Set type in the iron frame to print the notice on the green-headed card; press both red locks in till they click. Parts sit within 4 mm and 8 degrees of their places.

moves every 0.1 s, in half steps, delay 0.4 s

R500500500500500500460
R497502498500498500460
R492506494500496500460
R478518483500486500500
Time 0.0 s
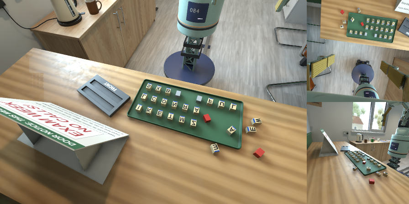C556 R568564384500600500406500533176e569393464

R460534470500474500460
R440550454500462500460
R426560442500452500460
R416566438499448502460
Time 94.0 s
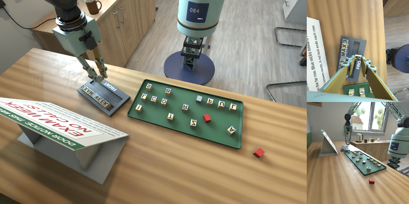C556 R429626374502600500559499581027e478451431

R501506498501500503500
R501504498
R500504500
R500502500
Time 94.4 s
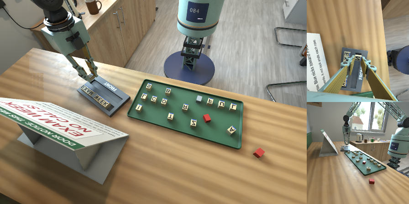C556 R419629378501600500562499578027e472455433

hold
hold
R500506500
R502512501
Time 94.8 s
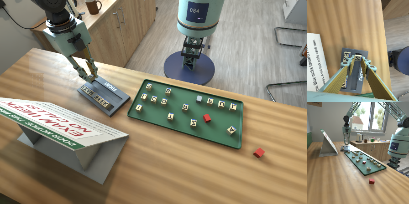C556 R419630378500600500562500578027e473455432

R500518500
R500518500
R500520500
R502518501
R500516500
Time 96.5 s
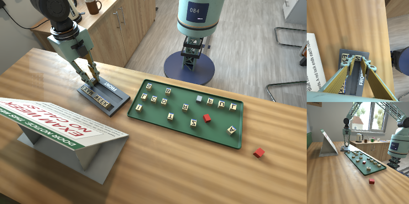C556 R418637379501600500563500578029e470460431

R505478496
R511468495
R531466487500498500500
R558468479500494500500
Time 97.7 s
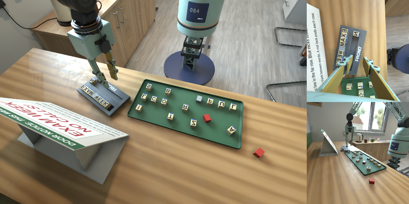C556 R446627368499600500555501584044e488448425

R622504453501488496500
R621506454499486497500
R610508456498488496500
R593512464498490496500
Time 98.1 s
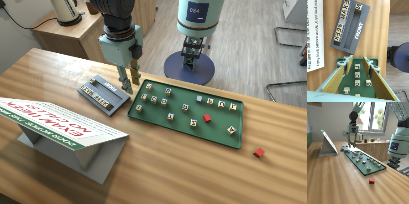C556 R473627358498600500546500589044e504445417

R564512474501492496500
R537512484
R515510493
R503508499
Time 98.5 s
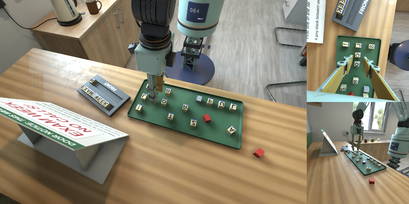C556 R498628349498600500538501593044e521445409

R500506500497500498500
R499504502
R499502502
hold
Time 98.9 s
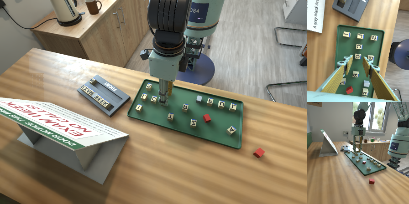C556 R505631346499600501535499594044e527447406

hold
hold
R500506500
R500516500
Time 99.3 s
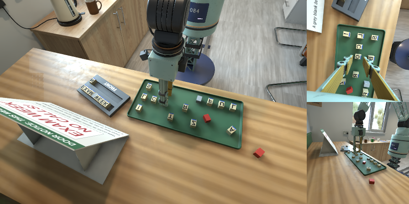C556 R505632346500600500535500594044e526447406

R498524499
R498528499
R500522500
R502516501
hold
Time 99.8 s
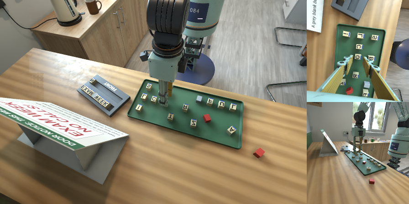C556 R505633346500600500535500594044e525448405

R500502500
hold
R500500500500500500473
R500500500
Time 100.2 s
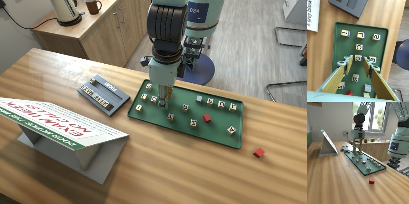C556 R505638346500600500535500594044e525451403

hold
hold
hold
hold
hold
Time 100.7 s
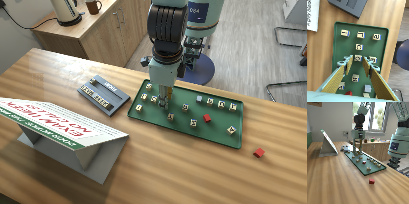C556 R505638346500600500535500594040e525452403

hold
R500492500
R500482500
R499468502
R494460501
R478458507503504499500
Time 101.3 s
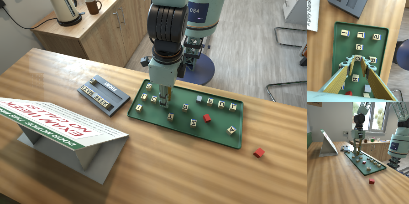C556 R505638346500600500535500594027e525452403

R455460516503506499500
R425470528501508498500
R399482538500512500500
R384494542500514500500
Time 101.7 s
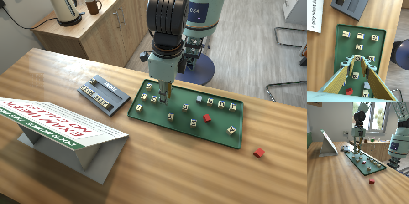C556 R504632346500600499535501594027e525447406

R379498543500514500500
R375500545501514503500
R374500547501514503500
R376502546502514504500
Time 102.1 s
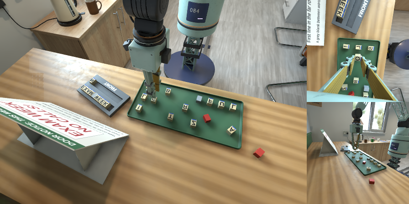C556 R489625352500600500541500591027e516443412

R375504545502514504500
R377506545502514504500
R380506544499514504500
R396510538499512504500
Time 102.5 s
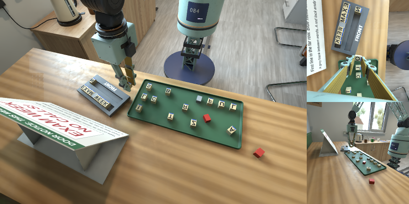C556 R463625361502600500550499586027e499445420

R415512529499508504500
R446512519501506506500
R473510511
R492510502
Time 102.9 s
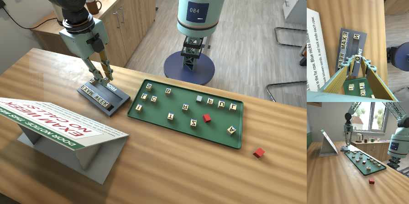C556 R436626370502600500559499581027e483450428

R499508497
R502506497
R503504499
hold
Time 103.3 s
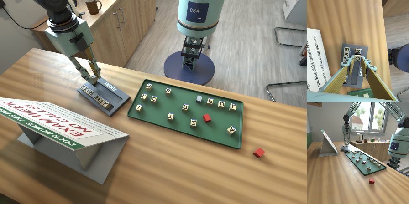C556 R423628375501600500563499578027e475454431

hold
hold
R500506500
R500512500
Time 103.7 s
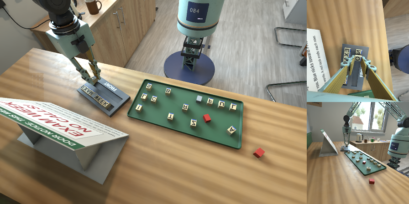C556 R423629375500600500563500578027e475455430

R500518500
R500520500
R500520500
R500518500
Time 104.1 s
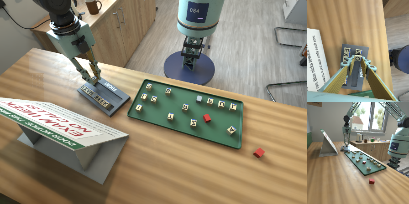C556 R423630375500600500563500578027e475455430

R500514500
R497512501
R496506502
R495502504
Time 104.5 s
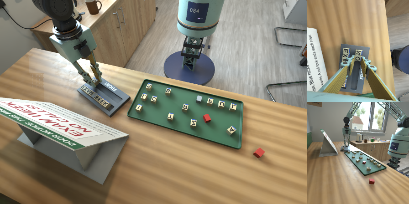C556 R423634375500600500563500578027e474458429

hold
hold
hold
R499500502500500500511
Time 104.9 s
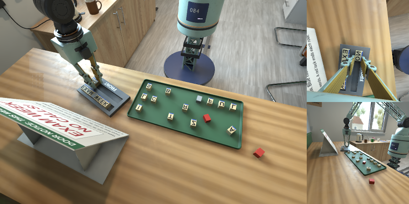C556 R422636375500600500563500578027e473459428

hold
hold
hold
R501496498
R501488498
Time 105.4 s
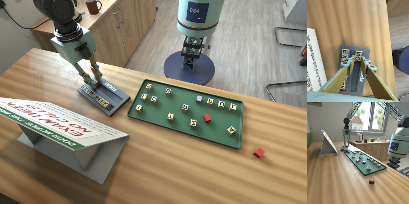C556 R422637375500600500563500578028e473459429

R505478496
R512470496
R534466492500498500500
R562468487500496500500
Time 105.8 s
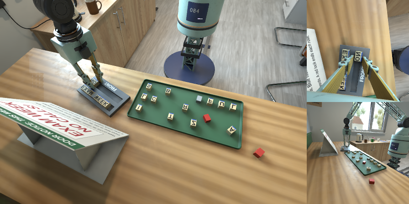C556 R422636376500600500563500578038e473459429

R592476478500494500506
R615488474501492498500
R627494470501490498500
R630498470502492497500
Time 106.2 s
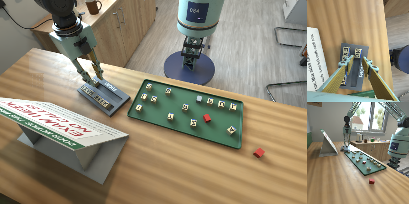C556 R426631375500600500562500578038e476454430

R630500470502492497500
R630502470502490497500
R630500470499490497500
R630500470499492497500
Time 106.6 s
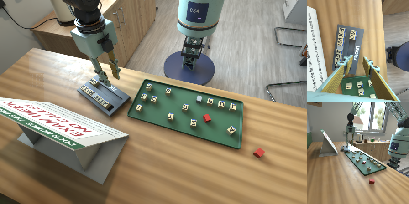C556 R449627370499600499558501582044e491446425

R630500470501492496500
R631502468501492496500
R631500468501492496500
R631502468501490496500
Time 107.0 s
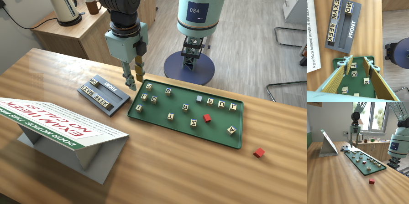C556 R477627363498600500552501585044e508442418

R630504470501490496500
R630506470501492496500
R619508472501492496500
R602510475499492497500
